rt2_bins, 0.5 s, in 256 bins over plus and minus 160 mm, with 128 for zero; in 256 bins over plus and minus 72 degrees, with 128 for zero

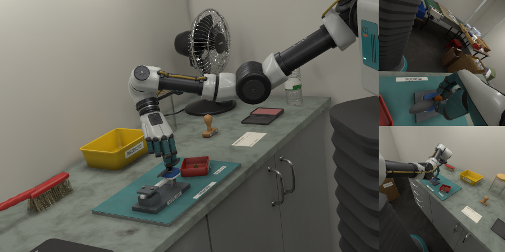R 551 -292 108, 0 0 -100, -15 99 0, 16, tips 15 31 124, 23 63 125, 6 62 125, -10 40 66, -21 39 59. Base. Camera 709 1344 742, -13 -94 -31, -97 18 -14

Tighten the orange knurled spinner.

0 128 128 128 127 128 106 255 128 133 126 128 123 127 127 123 127 127 128 127 128 127 127 128 128 128
